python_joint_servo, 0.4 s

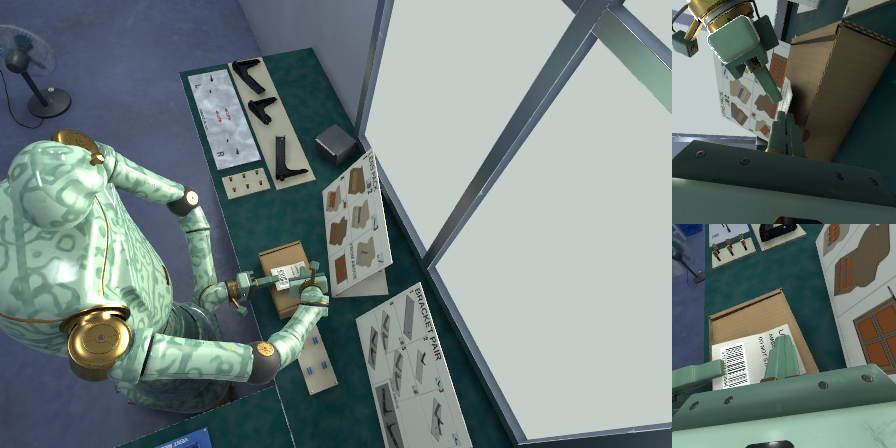R joints 72 25 -113 62 -29 34 -106, 531 -60 881, 14 76 -63, 98 -18 0, 0. L joints 47 -4 -115 72 7 -112 -116, 436 -58 882, 98 -1 -20, -20 0 -98, 0. Torso joints 423. Base. Camera 309 -568 2177, 26 42 -87, 92 -38 9
right.servo_j([1.262, 0.441, -1.968, 1.081, -0.501, 0.600, -1.858])
right.gripper.move(0.000)
left.servo_j([0.824, -0.073, -2.004, 1.264, 0.117, -1.948, -2.026])
left.gripper.move(0.000)
torso.move(0.423)
base.move(0.000, 0.000, 0.000)

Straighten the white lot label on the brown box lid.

right.servo_j([1.256, 0.432, -1.976, 1.067, -0.504, 0.601, -1.855])
left.servo_j([0.825, -0.073, -2.004, 1.264, 0.118, -1.948, -2.027])
left.gripper.move(0.014)
